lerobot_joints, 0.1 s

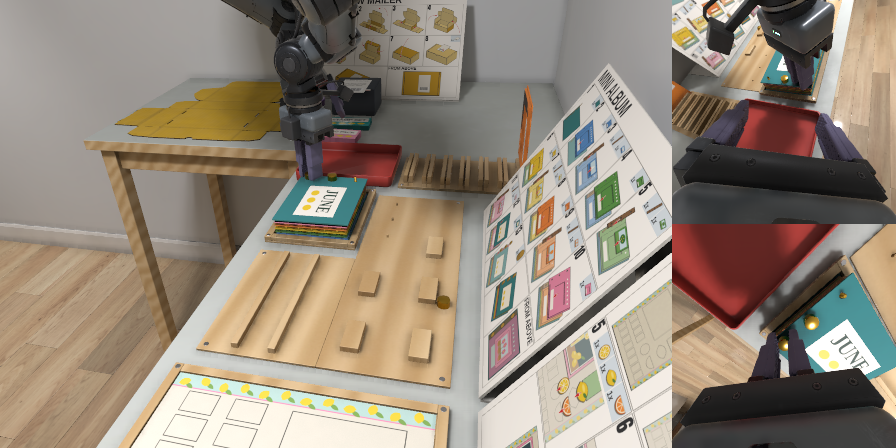R joints 27 19 -81 82 -57 -55 -67, 265 -43 51, 1 -1 -100, 32 -95 1, 16. L joints 16 29 -48 70 -59 9 143, 325 56 107, -14 -82 -55, -82 41 -40, 94. Torso joints 775. Base. Camera -50 -876 463, 34 79 -52, 90 -43 -5
{"right_j1.pos": 26.9, "right_j2.pos": 18.7, "right_j3.pos": -80.6, "right_j4.pos": 82.4, "right_j5.pos": -57.0, "right_j6.pos": -54.6, "right_j7.pos": -67.5, "right_grip.pos": 17, "left_j1.pos": 16.0, "left_j2.pos": 29.1, "left_j3.pos": -48.4, "left_j4.pos": 70.0, "left_j5.pos": -59.1, "left_j6.pos": 8.6, "left_j7.pos": 143.1, "left_grip.pos": 100, "t1.pos": 774.7, "forward.pos": 0.0, "left.pos": 0.0, "turn_left.pos": 0.0}

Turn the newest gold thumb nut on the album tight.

{"right_j1.pos": 19.1, "right_j2.pos": 18.4, "right_j3.pos": -69.7, "right_j4.pos": 83.0, "right_j5.pos": -55.9, "right_j6.pos": -60.6, "right_j7.pos": -48.1, "right_grip.pos": 0, "left_j1.pos": 15.8, "left_j2.pos": 29.3, "left_j3.pos": -48.2, "left_j4.pos": 70.6, "left_j5.pos": -59.1, "left_j6.pos": 8.4, "left_j7.pos": 143.4, "left_grip.pos": 100, "t1.pos": 773.2, "forward.pos": 0.0, "left.pos": 0.0, "turn_left.pos": 0.0}
